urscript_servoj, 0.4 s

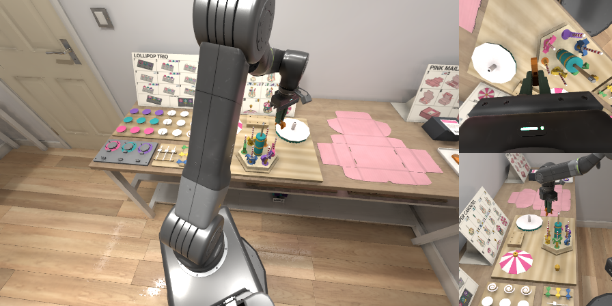R joints 49 37 74 0 69 -61, 360 -448 204, 0 0 -100, -21 98 0, 12. Torso joints 428. Camera -98 -32 685, 59 -24 -77, -38 -92 0
servoj([0.8591, 0.6374, 1.2995, 0.0008, 1.2036, -1.0729])
rq_move(228)
set_torso([0.428])

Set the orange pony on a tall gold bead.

servoj([0.7823, 0.6251, 1.3287, 0.0025, 1.1835, -1.3301])
rq_move(235)
